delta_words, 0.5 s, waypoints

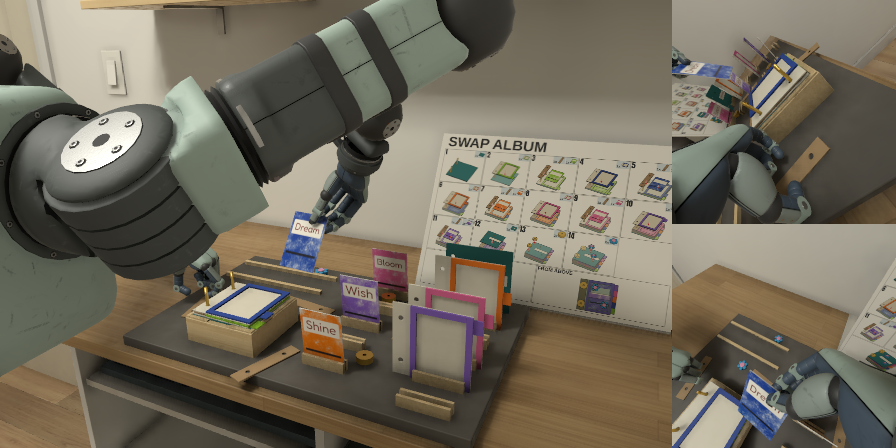R -39 280 832, -67 74 -10, 38 45 81, 0, tips 13 35 104, 17 45 105, 4 43 105, -11 41 102. L -251 437 888, 0 100 0, -95 0 31, 20, tips 14 -17 91, 14 -62 92, 5 -36 62, -8 -34 56. Base. Camera 470, -1 33 94, 100 3 0

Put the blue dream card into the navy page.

R left 66 down 46 near 14 tipnear 17 ccw 1 tipleft 11 open 1t501512496i500493497m500496499r500499499 L down 5 tipaway 0 open 1t500500500i499500500m500500500r500500499 B500500500
